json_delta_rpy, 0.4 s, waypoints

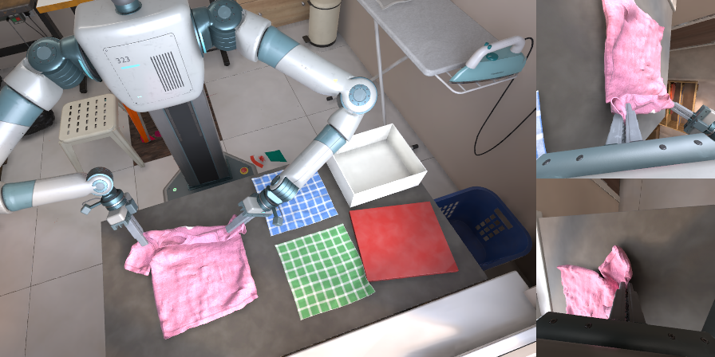R 433 -210 46, 45 13 -88, -89 3 -45, 3. L 476 85 41, 1 -77 -64, 16 -63 76, 3. Base. Camera 948 153 1048, -53 9 -85, 28 96 -7

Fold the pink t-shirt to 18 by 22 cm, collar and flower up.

{"right": {"position": {"x": -10.2, "y": -0.8, "z": -11.5}, "rotation": {"roll": 0.1, "pitch": -0.2, "yaw": 0.0}, "grip": 0.00}, "left": {"position": {"x": -7.6, "y": -0.5, "z": -5.4}, "rotation": {"roll": 0.2, "pitch": -1.8, "yaw": -2.0}, "grip": 0.00}}
